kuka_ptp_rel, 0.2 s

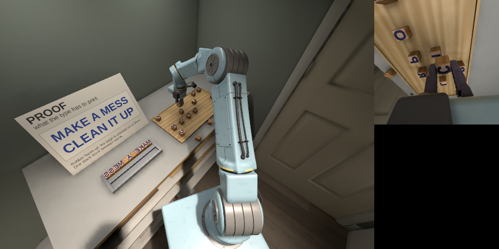R joints 16 45 26 85 -40 65 -122, 644 -10 87, 0 0 -100, 86 50 0, 25. Torso joints 461. Head -18 49. Camera 14 160 645, 63 -21 -75, -31 -95 0

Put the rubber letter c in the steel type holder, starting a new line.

PTP_REL {A1 -1.35, A2 -4.68, A3 1.42, A4 10.04, A5 1.34, A6 -5.92, A7 7.57}
GRIP(0.0)
